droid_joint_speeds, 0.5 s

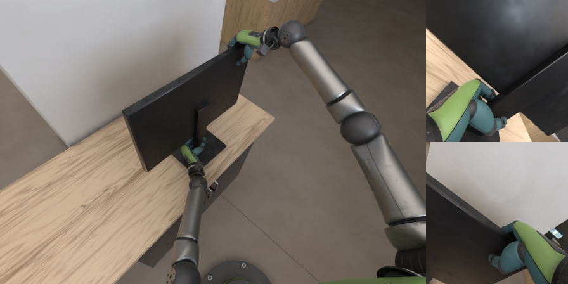R joints 91 27 -59 46 70 -59 -3, 814 -241 1221, 27 9 -96, 91 29 29, 22, tips 15 28 124, 21 65 124, 4 65 125, -12 66 122, -28 84 110. L joints 42 2 -56 49 95 23 32, 748 -69 914, 56 -83 -2, -83 -56 -1, 18, tips 15 -18 124, 21 -50 125, 4 -52 124, -13 -51 123, -29 -54 110. Camera 289 216 1689, 43 -35 -83, -50 -86 11

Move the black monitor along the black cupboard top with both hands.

[0.00, 0.00, 0.00, 0.00, 0.00, 0.00, 0.00, 0.92, 0.000, 0.000, 0.000, 0.000, 0.000, 0.000, 0.000, 0.000, 0.000, 0.000, 0.000, 0.000, 0.000, 0.000, 0.000, 0.00, 0.00, 0.00, 0.00, 0.00, 0.00, 0.01, 0.99, 0.006, -0.053, -0.026, -0.003, 0.033, -0.017, 0.001, 0.019, -0.007, 0.002, 0.009, -0.006, 0.003, 0.003, -0.002]
